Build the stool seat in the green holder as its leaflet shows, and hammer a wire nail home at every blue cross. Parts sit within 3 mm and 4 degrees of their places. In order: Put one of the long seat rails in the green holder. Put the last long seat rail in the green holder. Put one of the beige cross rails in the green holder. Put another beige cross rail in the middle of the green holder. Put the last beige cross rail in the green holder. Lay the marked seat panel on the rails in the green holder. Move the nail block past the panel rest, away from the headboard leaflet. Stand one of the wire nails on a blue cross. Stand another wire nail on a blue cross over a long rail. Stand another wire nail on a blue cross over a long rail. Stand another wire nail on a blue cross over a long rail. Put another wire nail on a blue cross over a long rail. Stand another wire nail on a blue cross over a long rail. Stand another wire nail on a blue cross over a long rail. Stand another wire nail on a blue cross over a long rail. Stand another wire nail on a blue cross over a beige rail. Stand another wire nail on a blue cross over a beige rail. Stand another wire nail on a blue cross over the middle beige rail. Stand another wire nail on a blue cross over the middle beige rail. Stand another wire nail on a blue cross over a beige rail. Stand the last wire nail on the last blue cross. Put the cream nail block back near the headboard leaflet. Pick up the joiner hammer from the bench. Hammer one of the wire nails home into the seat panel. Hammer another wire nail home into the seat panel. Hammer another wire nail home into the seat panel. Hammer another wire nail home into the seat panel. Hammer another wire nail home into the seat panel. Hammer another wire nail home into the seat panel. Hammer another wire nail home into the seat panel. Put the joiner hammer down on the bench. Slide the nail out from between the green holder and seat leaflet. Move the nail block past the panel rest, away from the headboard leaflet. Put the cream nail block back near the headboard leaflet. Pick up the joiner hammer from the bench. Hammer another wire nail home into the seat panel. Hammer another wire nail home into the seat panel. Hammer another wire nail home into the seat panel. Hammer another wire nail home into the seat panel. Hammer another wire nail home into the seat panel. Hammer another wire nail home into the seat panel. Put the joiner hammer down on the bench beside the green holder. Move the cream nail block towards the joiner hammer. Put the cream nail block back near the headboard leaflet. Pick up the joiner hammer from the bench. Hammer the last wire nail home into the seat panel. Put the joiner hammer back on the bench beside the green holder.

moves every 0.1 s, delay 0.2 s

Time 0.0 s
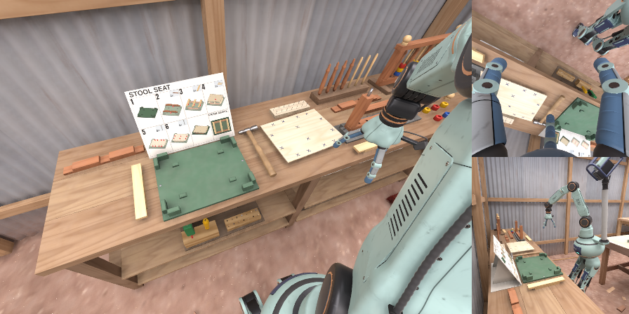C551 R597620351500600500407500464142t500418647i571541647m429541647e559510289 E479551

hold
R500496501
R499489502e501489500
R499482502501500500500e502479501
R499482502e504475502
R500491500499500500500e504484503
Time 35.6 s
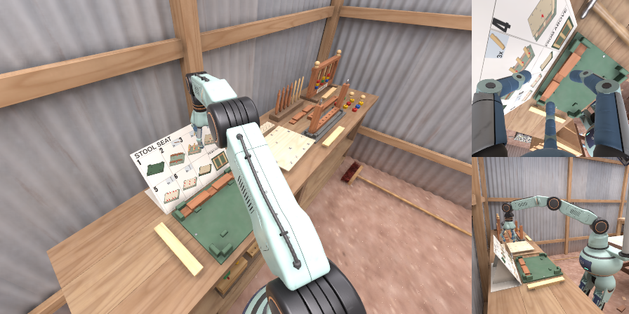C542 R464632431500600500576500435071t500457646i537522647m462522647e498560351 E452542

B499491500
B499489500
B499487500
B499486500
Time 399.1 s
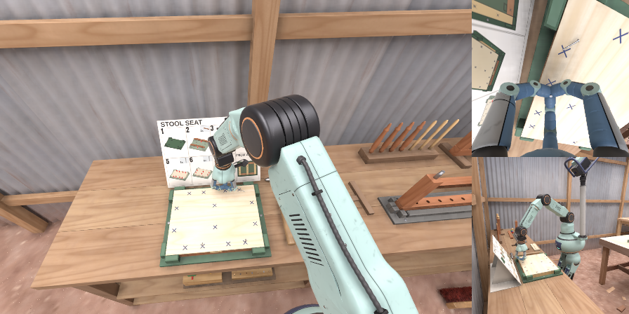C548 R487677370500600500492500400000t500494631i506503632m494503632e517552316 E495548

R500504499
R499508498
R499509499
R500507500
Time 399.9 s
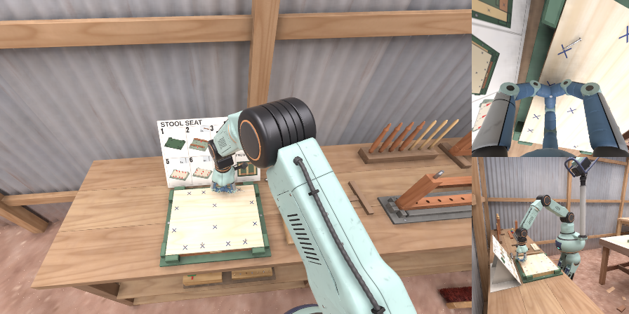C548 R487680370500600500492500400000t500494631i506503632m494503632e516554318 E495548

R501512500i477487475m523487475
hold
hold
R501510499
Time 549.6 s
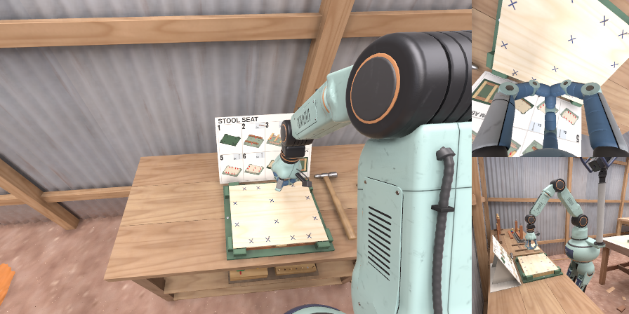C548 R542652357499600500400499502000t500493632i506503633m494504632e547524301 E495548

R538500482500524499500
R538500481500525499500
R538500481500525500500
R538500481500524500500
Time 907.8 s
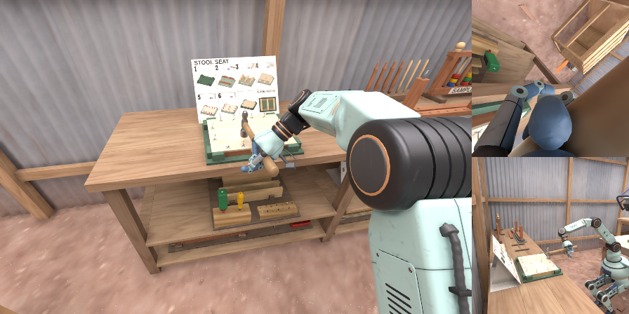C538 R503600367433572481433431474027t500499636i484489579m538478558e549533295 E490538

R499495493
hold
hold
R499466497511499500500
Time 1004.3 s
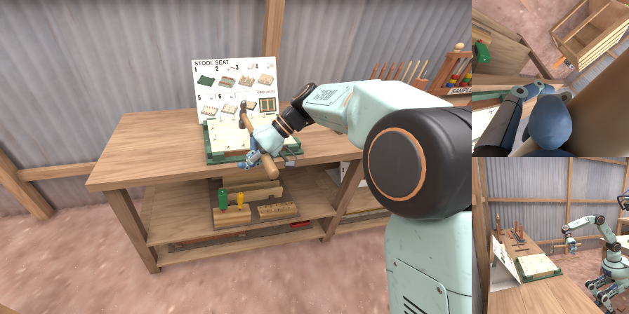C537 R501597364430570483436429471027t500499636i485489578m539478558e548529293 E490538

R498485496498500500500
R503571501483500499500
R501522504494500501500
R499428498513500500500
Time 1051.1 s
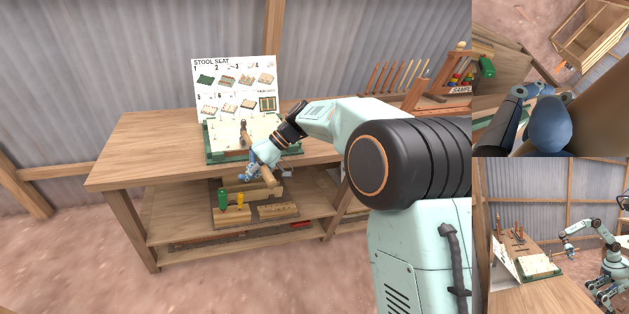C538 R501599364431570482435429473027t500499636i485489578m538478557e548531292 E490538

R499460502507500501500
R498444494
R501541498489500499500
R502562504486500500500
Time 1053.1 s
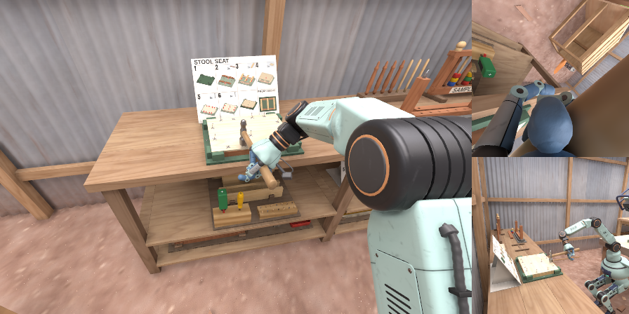C538 R501600364431570482435429473027t500499636i485489578m538478557e548530292 E490538

R499458502508500501500
R498444494507500500500m441528462
R501539498489500499500
R502562504486500500500
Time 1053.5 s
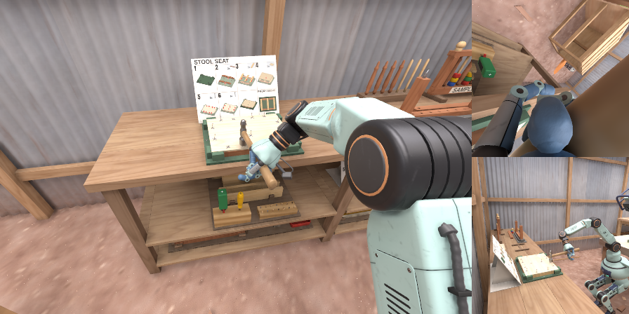C538 R501600364431570482435429473027t500499636i485489578m538478557e548531292 E490538

R498458502508499501500
R498444494507500500500
R502539498489501500500
R502562504486501500500
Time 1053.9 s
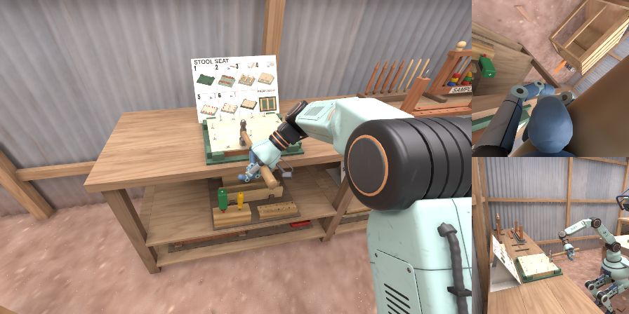C538 R501607364432570479434429475027t500499636i485489578m538478557e548531292 E490538

R498457503508499501500
R498444494507499500500
R502541498489500499500
R502561504486501500500
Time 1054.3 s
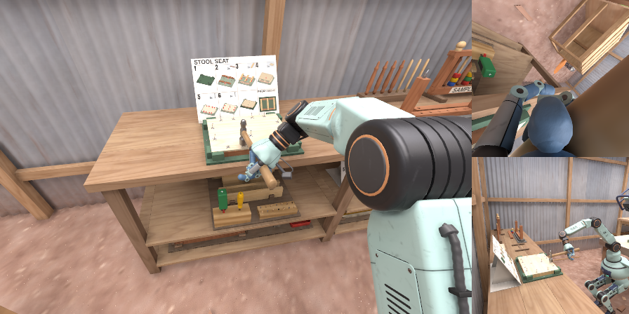C538 R501606364431570480434429476027t500499636i485489578m538478557e548531292 E490538

R498458502508500501500
R498444494507500500500
R502540498489500499500
R502561504486500500500
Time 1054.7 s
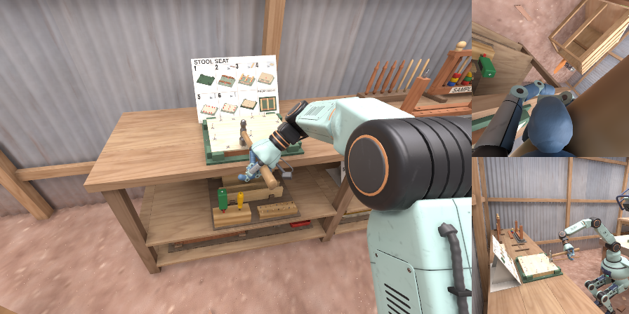C538 R501600364431570482435429473027t500499636i485489578m538478557e548530292 E490538

R498458502508500501500
R498444494507500500500
R501538498490500499500
R502561504
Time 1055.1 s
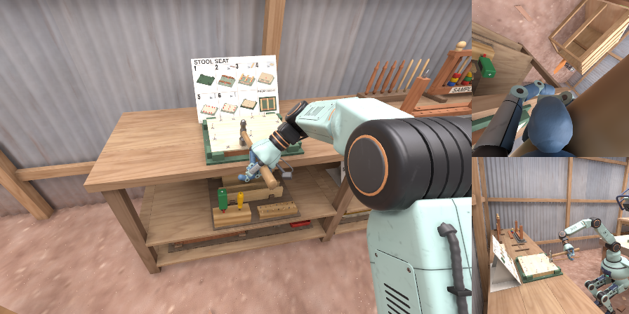C538 R501607364431570479435428476027t500499636i485489578m538478557e548531292 E490538

R498457502508499501500
R498444494507500500500
R502540498489500499500
R502570505
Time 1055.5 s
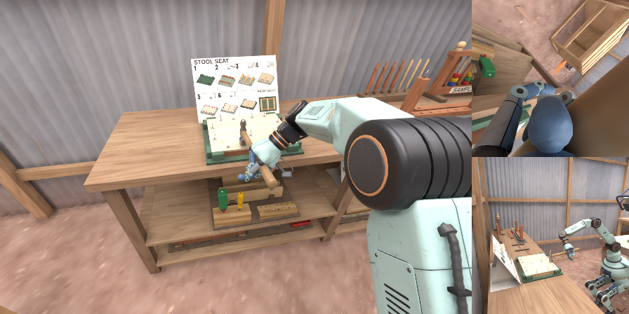C538 R501606364432570479434429476027t500499636i485489578m538478557e548531292 E490538

R499483504503500501500
R498440496507500500500m441529461
R499472500502500500500
R501513503495500500500
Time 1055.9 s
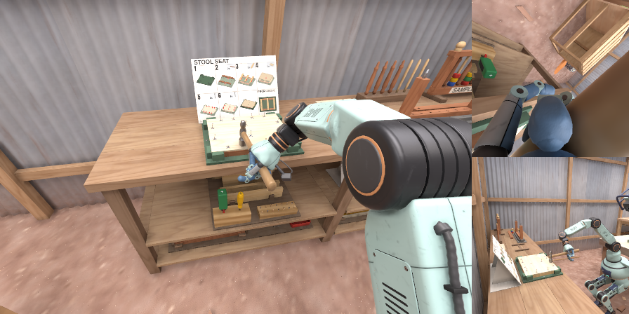C538 R501604365432570481434429474027t500499636i485489578m538478557e548532294 E490538

R501523503495500500500
R501517500497500500500
R501510499498500500500
R501506500
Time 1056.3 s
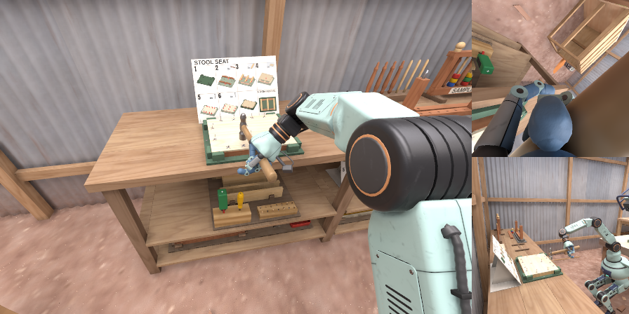C538 R501602365432570478434428476027t500499636i485490578m538478557e548533295 E490538

R500505501
R500503500502500500500
hold
hold
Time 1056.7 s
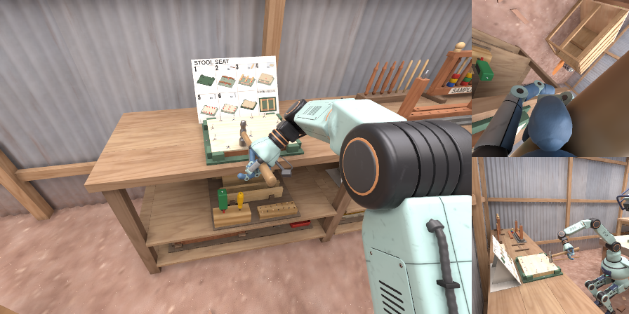C538 R501606365431569476435427479027t500499636i485490578m538478558e548536298 E490538

hold
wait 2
R499458498510500501500
R498434496516500502500
R501508496501500500500i530524442
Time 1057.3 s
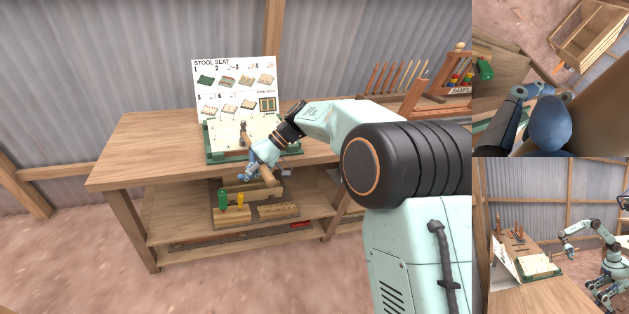C538 R501606365431569476435427478027t500499636i485490578m538478558e548535298 E490538

R503587501484500499500m442529462
R500524504496500500500
R498428498515500500500
R498484497499500500500
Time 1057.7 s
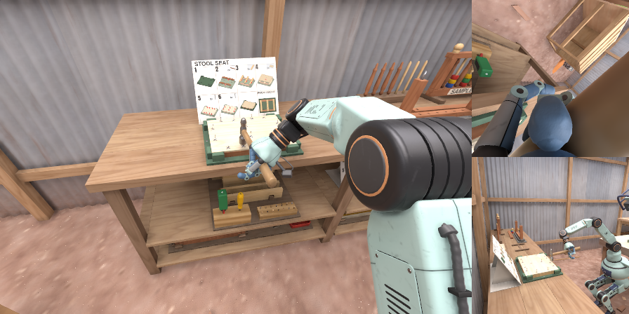C538 R501609365430568476436426478026t500499636i485490577m538478559e548536298 E490538

R503573501483500499500
R500521504495500501500
R498427498514500500500
R499483496499500500500
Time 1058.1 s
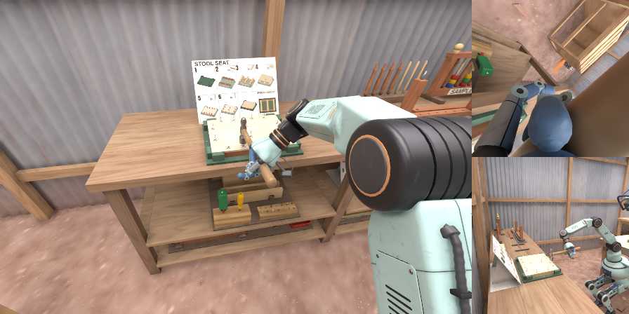C538 R501609365430568477436427478026t500499636i485490577m538478559e548536298 E490538

R503574501483500499500
R500522504494500500500m442528462
R498427498514499500500
R498484496498499500500
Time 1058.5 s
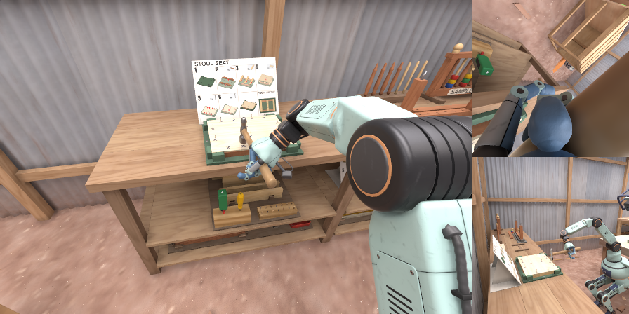C538 R501609365430568477436427478026t500499636i484490577m538478558e548536298 E490538

R503573501483500500500
R501522504494500501500
R499426498514500500500
R498484496499500500500
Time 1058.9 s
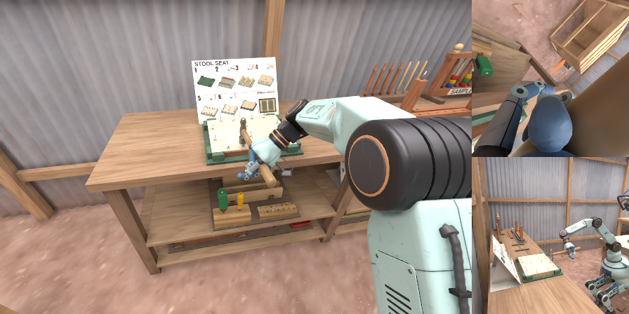C537 R501604365431569480435428475026t500499636i485489578m538478557e548536299 E490538

R502572501483500499500
R500522504494500500500
R499426498514500500500
R499483495499499500500
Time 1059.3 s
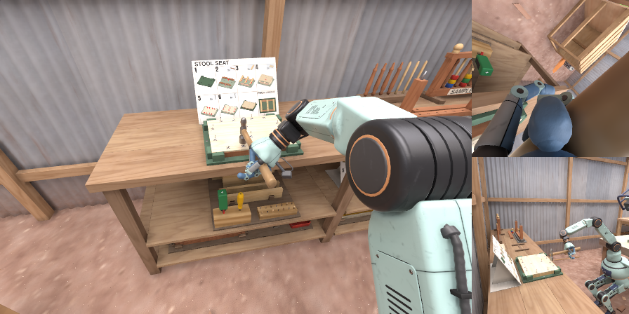C538 R501610365430568477436427478026t500499636i485490577m538478559e548536298 E490538

R503573501483500500500
R500522504494500501500
R498427498514500500500
R498482496499500500500
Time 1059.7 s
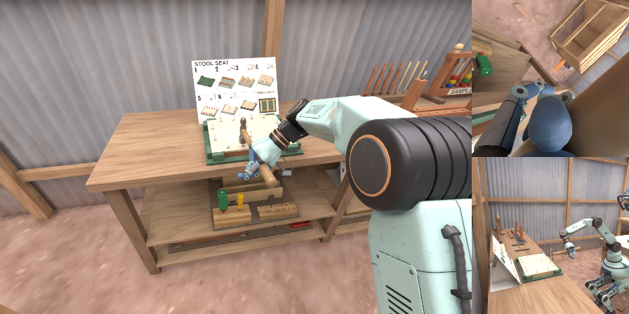C538 R501609365430568477436426477026t500499636i485490577m538478558e548536298 E490538

R503573501483500499500
R501523504494500500500
R498427498514500500500
R498483496499499500500
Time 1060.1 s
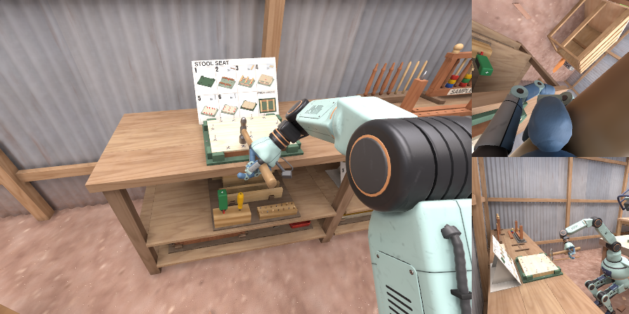C538 R501609365430568477436427478026t500499636i485490577m538478558e548536298 E490538

R503574501483500499500
R501521504494500501500
R499427497513500501500m441528461
R498484496498500500500
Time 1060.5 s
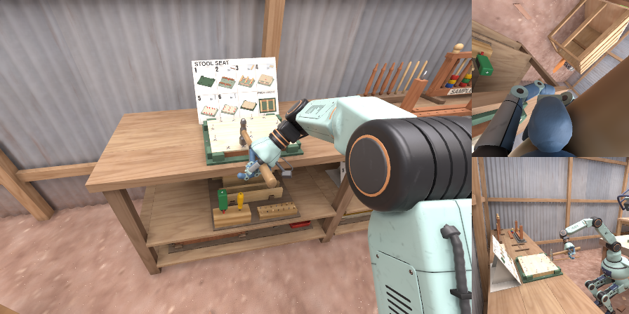C538 R501609365431568477436427477027t500499636i484490577m538478559e548536298 E490538

R502573501483500499500
R500521504494500500500
R499427498514500500500
R499484496498499500500m441527463
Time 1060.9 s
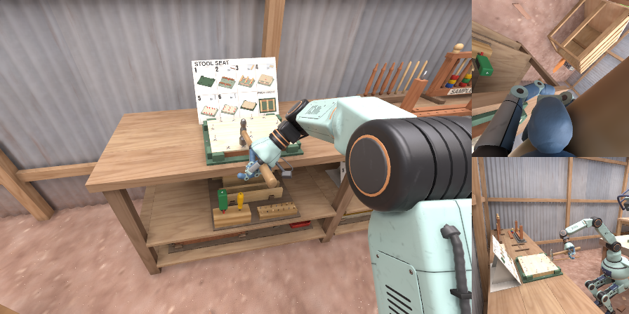C538 R500609365430568477436427477027t500499636i484490577m538478559e548536298 E490538

R503573500483500499500
R500522504494500501500
R498427498514500501500
R499484496498500500500
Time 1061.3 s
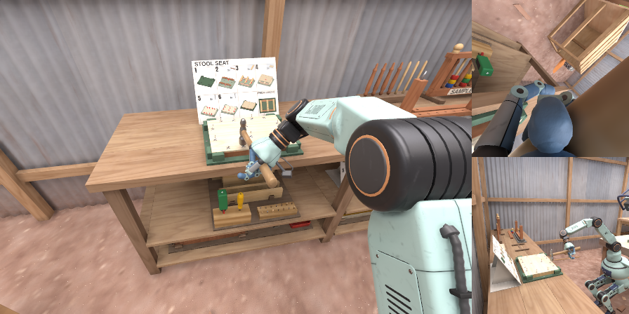C537 R501604365431569480435428475027t500499636i484489578m538478557e548536299 E490538

R503574500482500499500
R500521504495500500500
R499427498514500500500
R499484496498500500500
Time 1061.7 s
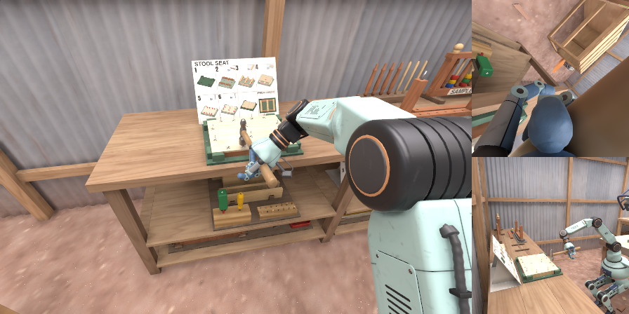C538 R501609365430568477436426478026t500499636i485490577m538478559e548536298 E490538

R503574501483500499500m441528463
R500521504495500501500
R498427497514500500500
R498483496498500500500
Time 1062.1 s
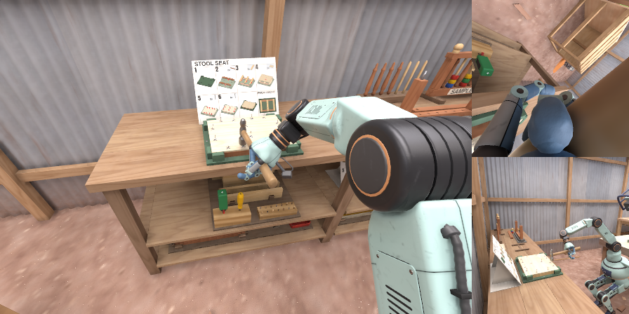C538 R501609365430568477436427477026t500499636i485490577m538478558e548536298 E490538

R503576501482500499500
R501537506491500500500
R499443501510500500500
hold
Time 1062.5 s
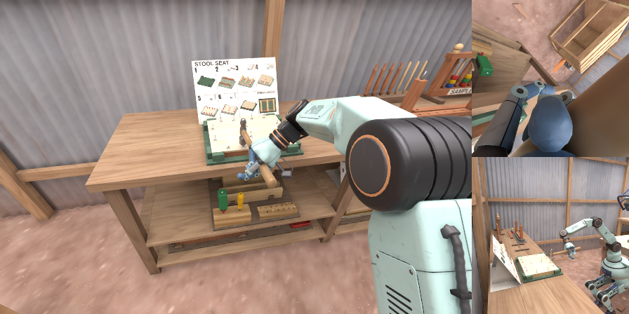C538 R501610365430568477436427478027t500499636i485490577m538478559e548536298 E490538

R501497501498500500500
R501523503494500501500
R501521501496500500500
R501513500498500500500
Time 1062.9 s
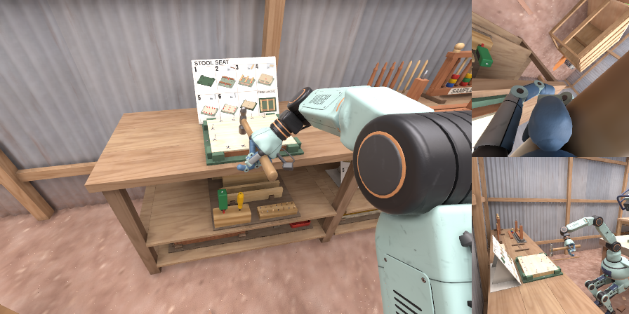C538 R500598365430570482436429473027t500499636i485490578m538478558e548531293 E490538

R501508500
R501506500501500499500
R501504500
R500501500
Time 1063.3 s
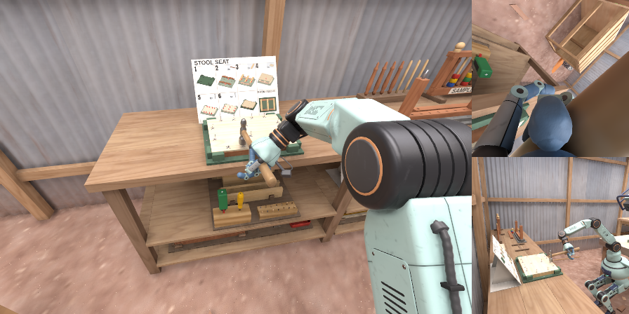C538 R501605366430567477436426478027t500499636i485490578m538478558e548535297 E490538

hold
hold
hold
hold
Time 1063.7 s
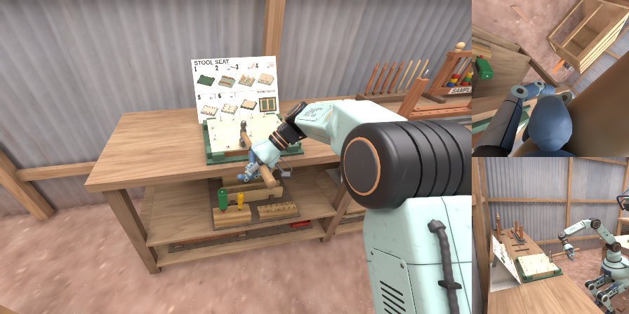C538 R501606365430568477436427478027t500499636i485490578m538478558e548535298 E490538

R499457498510499500500
R498433495514499501500
R501507495500500500500
R503588501484501499500m442528462
R500524504496500500500
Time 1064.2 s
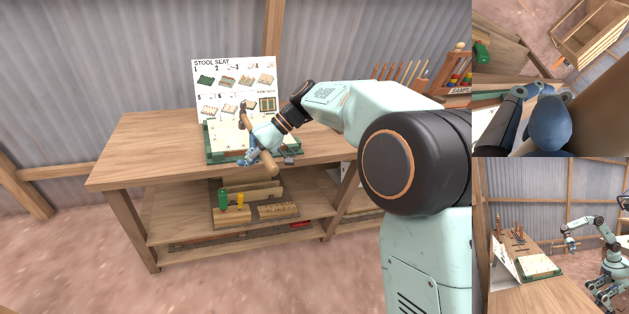C538 R500591365430569484437429470026t500499636i485490578m538478558e548529291 E490538

R499428497515500500500
R499485497499500500500i530525442
R503573501483500499500
R500522504494500500500
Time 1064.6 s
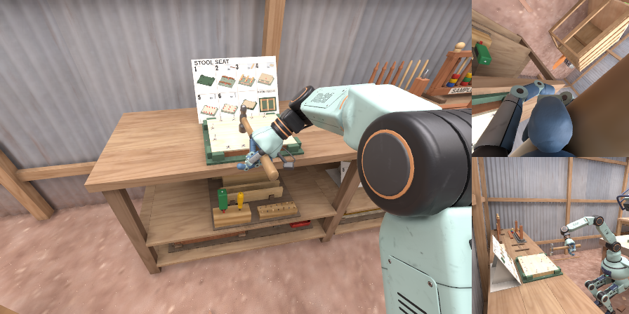C538 R500592365430569485437429469027t500499636i484490578m538478557e548529291 E490538

R498428498514500500500
R498484496498500500500
R503573501482500500500
R501522504494500501500
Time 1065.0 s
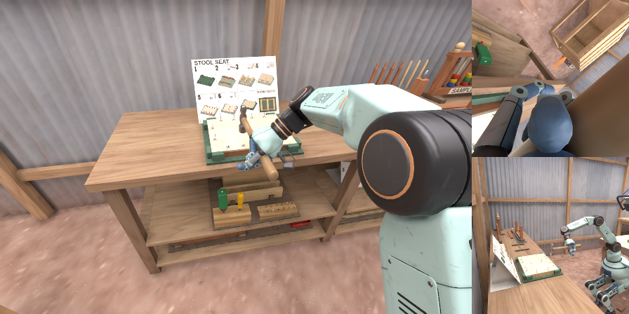C538 R500592365430570486436429469027t500499636i485489578m538478557e548529292 E490538

R499427498514500500500
R498483496498499500500
R503574501482500499500
R500521504494500500500
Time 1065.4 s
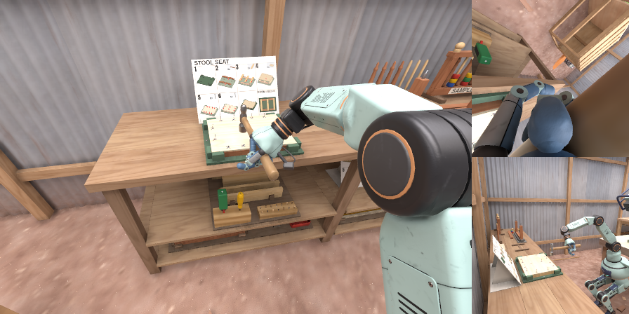C538 R500592365430569485437429469027t500499636i485489578m538478557e549529292 E490538

R498427497514500500500i530524443
R498483496498500500500
R503573500482500500500
R500521504495500501500
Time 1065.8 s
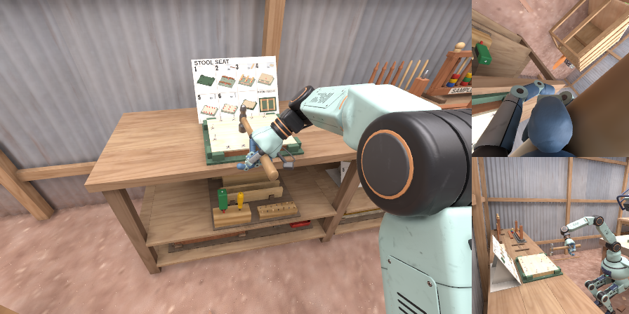C538 R500592365430570485436429469027t500499636i485489578m538478557e548529292 E490538

R499427498514500500500
R498483496498500500500
R503573501482500499500
R501522504494500500500
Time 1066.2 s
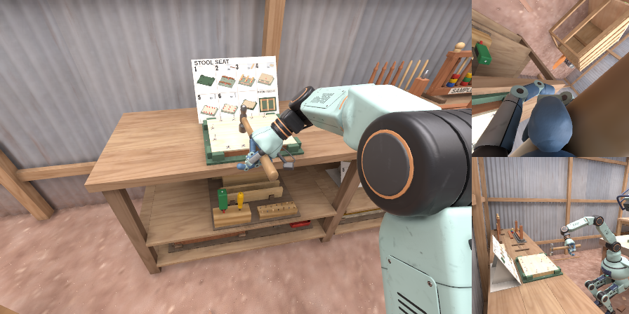C538 R500595365430569485437429470027t500499636i485489578m538478557e549529291 E490538

R499426498514500500500
R498483495498499500500
R503575501482500500500
R500536506491500501500
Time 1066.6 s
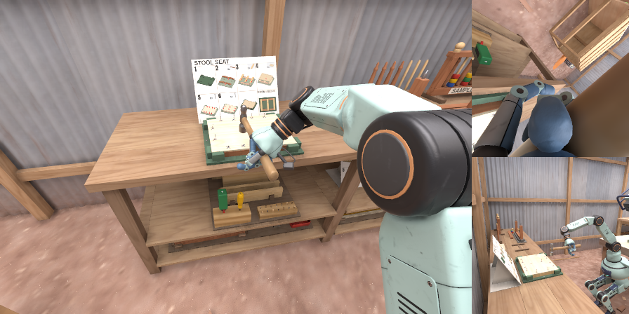C538 R500592365430570485436429469026t500499636i485490578m538478557e548529292 E490538

R499444500510500500500
R497450498
R501495501498500500500
R501521503494500500500
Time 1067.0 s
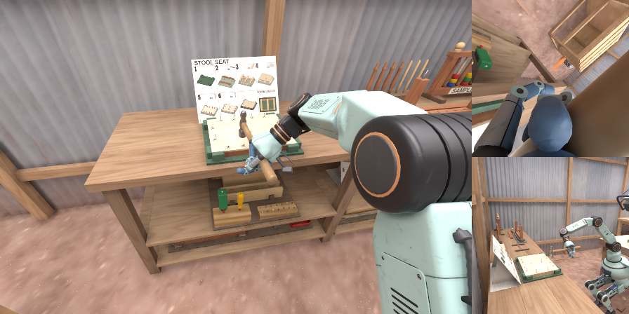C538 R500596365430569484437429470026t500499636i485490578m538478558e549531293 E490538

R501520501496500500500
R501513499498500500500
R501508500
R501506500501500499500
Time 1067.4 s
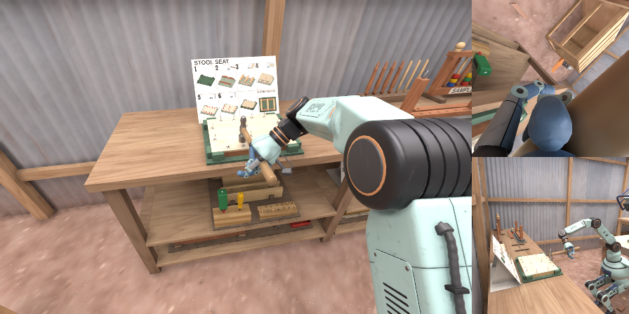C538 R500603365430568478436426476026t500499636i485490578m538478557e548534296 E490538

R500504500
R500501500
hold
hold
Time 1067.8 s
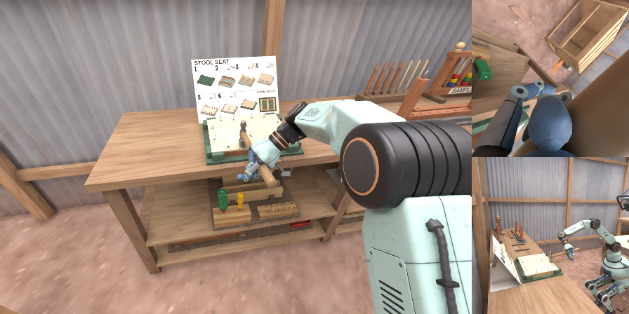C538 R501606365430567476436426479026t500499636i485490578m538478558e548536298 E490538

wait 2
R499457498510500499500
R498434496514500499500
R501508495500500499500
R503587501484501499500
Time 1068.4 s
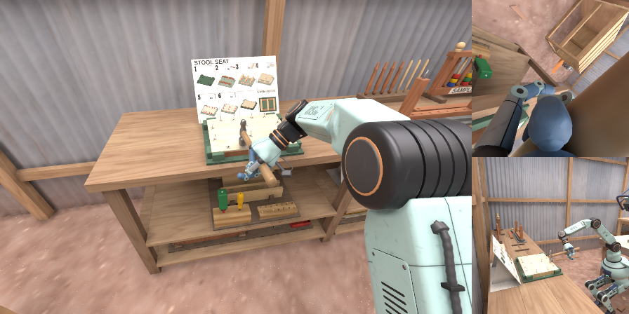C538 R500600365430568479436427476026t500499636i485490578m538478557e548532294 E490538

R501524504496500500500
R499429498515500500500m441528461
R498485497499500500500
R502574500483500499500
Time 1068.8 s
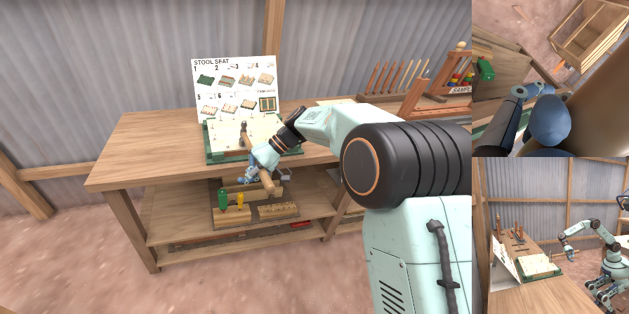C538 R501606364431569480435428475027t500499636i485489578m538478557e548533294 E490538

R500522504494500500500
R499428498513500500500
R499484496498500500500
R502573501483500500500
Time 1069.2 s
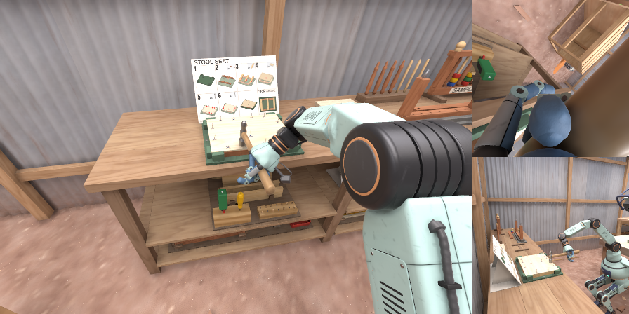C538 R501606364431570480435428475026t500499636i485489578m538478557e548533294 E490538

R500521504494500501500
R499427497513500500500
R498484496498499500500
R502573501483500499500
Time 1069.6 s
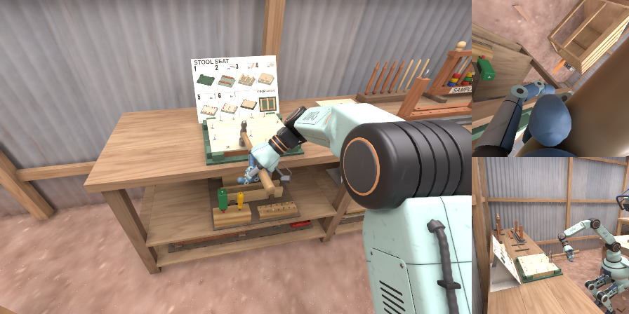C538 R501606364431569480435428475026t500499636i485489578m538478557e548533294 E490538

R500522504494500500500
R499427497514500500500
R498483496498500500500
R503573501482500500500
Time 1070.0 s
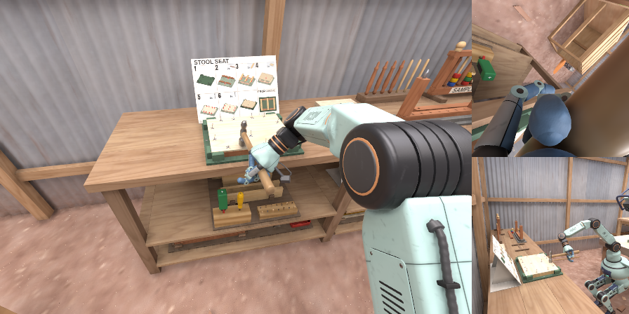C538 R501606364431570480435428475026t500499636i485489578m538478557e548533294 E490538

R501522504494500501500
R499428498514500500500
R498484496498500500500
R503572500482500499500
